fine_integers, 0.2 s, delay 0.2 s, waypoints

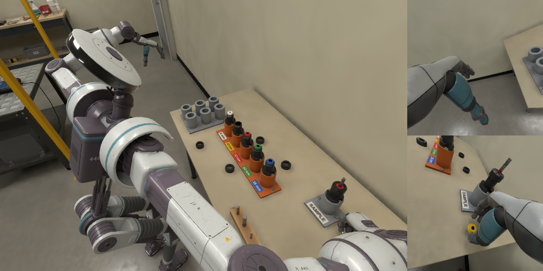R 505 -792 48, 0 0 -100, 77 64 0, 43, tips 22 27 153, 34 91 154, 9 90 155. L 603 587 330, 0 0 -100, -100 0 0, 119, tips 22 14 152, 30 -130 154, 6 -130 154. Camera -47 -740 916, 44 59 -68, 74 -66 -10
50485,-79222,4802,-13265,-28451,-45,4298,2165,2670,15330,3364,9056,15435,878,8960,15468,60273,58711,32990,22214,-22210,2,11900,2157,1355,15194,2991,-12966,15358,581,-13019,15446

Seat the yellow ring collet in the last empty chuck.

50493,-79252,2915,-13288,-28461,-31,3553,2163,2887,15331,3364,8648,15435,878,8760,15368,60287,58653,33036,22214,-22211,-5,11900,2157,1354,15194,2991,-12966,15358,581,-13020,15446
